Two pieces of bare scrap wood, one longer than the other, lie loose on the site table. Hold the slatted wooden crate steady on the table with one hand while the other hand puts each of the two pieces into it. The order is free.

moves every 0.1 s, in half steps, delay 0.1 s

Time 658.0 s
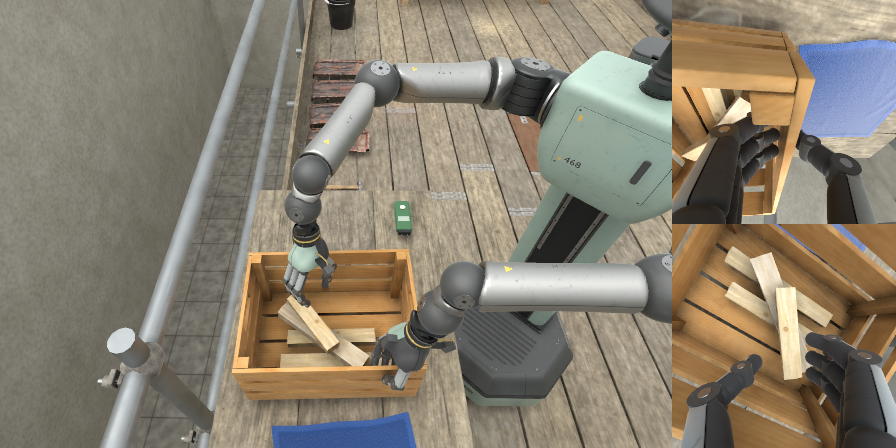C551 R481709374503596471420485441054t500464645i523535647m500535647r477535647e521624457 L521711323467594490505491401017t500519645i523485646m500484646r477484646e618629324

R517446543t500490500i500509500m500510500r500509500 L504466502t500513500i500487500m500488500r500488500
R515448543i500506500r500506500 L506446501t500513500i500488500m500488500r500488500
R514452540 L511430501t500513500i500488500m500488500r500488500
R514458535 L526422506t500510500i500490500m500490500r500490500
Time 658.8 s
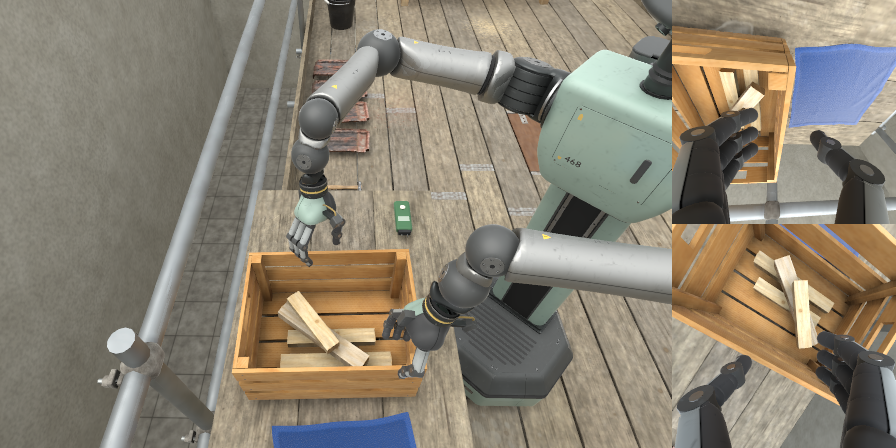C551 R485692389503596471420485441075t500453645i523546647m500546647r477545647e523617472 L528690325467594490505491401060t500540645i523462646m500462646r477462647e624617318

R506486511 L537496511e518490484
R504492506 L520500505
hold
hold
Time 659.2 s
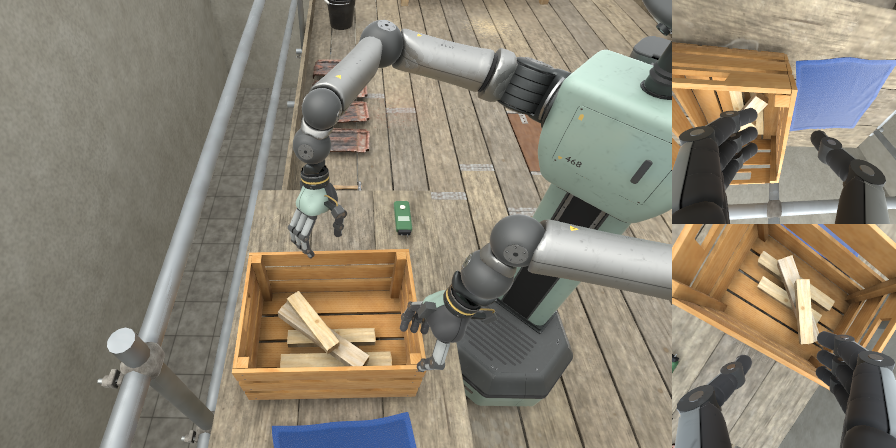C551 R486689391503596471420485441075t500453645i523546647m500546647r477545647e524615475 L536689327467594490505491401061t500541645i523462646m500462646r477461646e629613314

L504498500
hold
hold
hold
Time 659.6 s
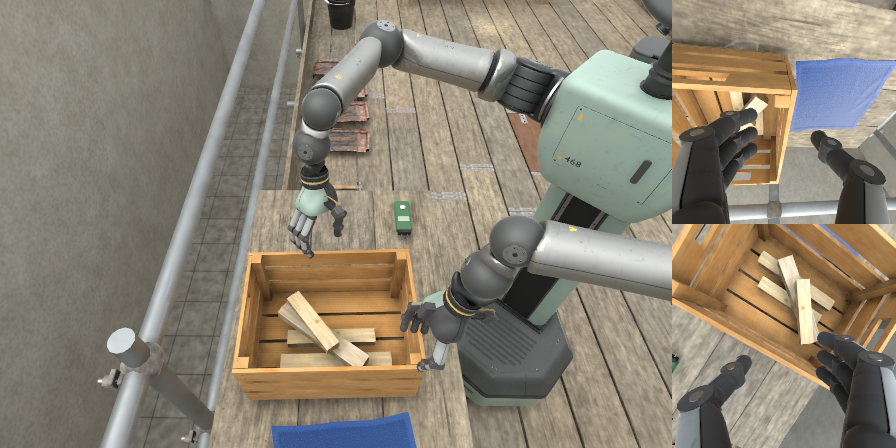C551 R486689391504596471420485441075t500453645i523546647m500546647r477545647e524615475 L536689327467594490505491401061t500541645i523462646m500462646r477461646e629613314

hold
hold
hold
hold
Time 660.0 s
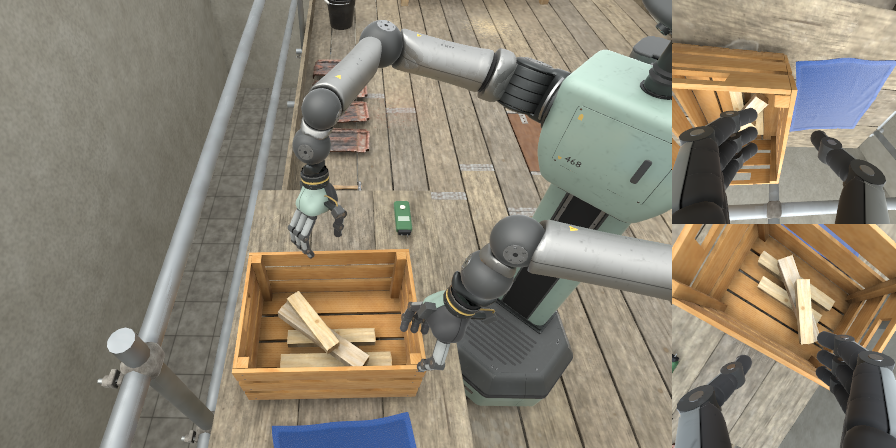C551 R486689391504596471420485441075t500453645i523546647m500546647r477545647e524615475 L536689327467594490505491401061t500541645i523462646m500462646r477461646e629613314

hold
hold
hold
hold
